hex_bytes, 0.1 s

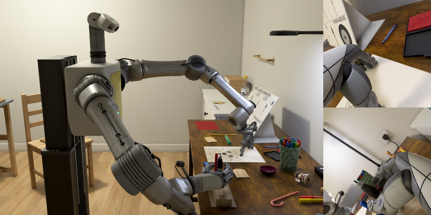R 219 511 1153, 39 -5 92, 92 1 -39, 35, tips 14 24 134, 25 75 135, 6 75 136, -11 76 131. L 439 608 1573, 1 100 2, -55 3 -83, 104, tips 9 8 133, 25 -112 135, 7 -113 135, -11 -113 131. Base. Camera 622, 0 23 97, 100 1 0

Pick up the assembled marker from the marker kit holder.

800800800800800800BDD80280F8008007ED8008007ED8008007EE800800800800800800800047800800800800800800800800800800800800800800800
